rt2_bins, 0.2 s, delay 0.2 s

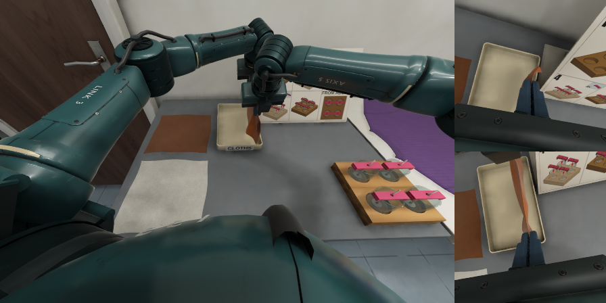R 540 55 168, 47 10 -88, 32 -95 7, 2. L 702 109 170, 48 10 -87, 31 -95 7, 2. Base. Head 17 49. Camera 104 23 453, 63 19 -75, 29 -96 0

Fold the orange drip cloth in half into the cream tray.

0 138 127 125 127 124 128 253 139 128 126 127 124 128 244 128 128 128 128 128
